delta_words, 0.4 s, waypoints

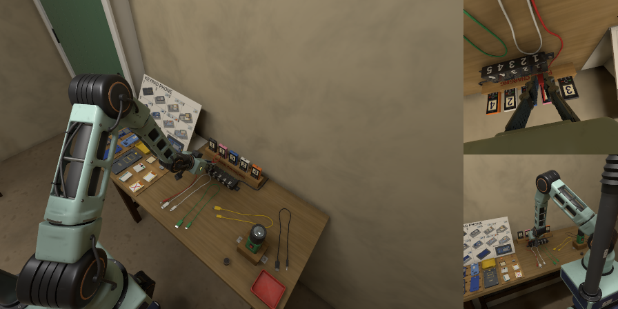R -44 795 667, 45 69 56, -79 3 61, 15. Base. Camera 867, 5 73 68, 100 -7 0

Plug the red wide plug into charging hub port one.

R down 11 near 1 close 14 B500500500
